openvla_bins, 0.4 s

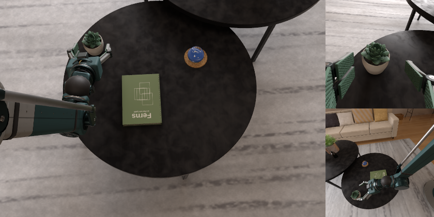R -280 -234 1275, -3 -56 83, 100 -9 -3, 113. Camera 1575, 1 -34 -94

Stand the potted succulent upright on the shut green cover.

122 117 137 130 119 127 178
